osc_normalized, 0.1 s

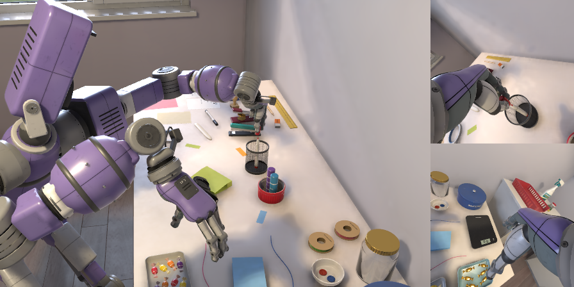R 603 14 313, 0 0 -100, 100 0 0, 96, tips 15 -12 123, 21 106 124, 4 106 125, -13 107 122. L 366 652 173, 0 0 -100, 26 -97 0, 4, tips 15 -34 124, 24 -52 126, 6 -55 125, -10 -42 56. Camera 988 -462 913, -49 68 -54, 81 59 0

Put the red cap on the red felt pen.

[0.000, 0.000, 0.000, 0.000, 0.000, 0.000, -1.00, 0.000, 0.000, 0.000, 0.000, 0.000, 0.000, 0.000, 0.000, 0.000, 0.000, 0.000, 0.000, 0.002, -0.002, -0.007, 0.014, -0.008, 0.000, 1.00, 0.000, 0.000, 0.000, 0.000, 0.000, 0.000, 0.000, 0.000, 0.000, 0.000, 0.000, 0.000]
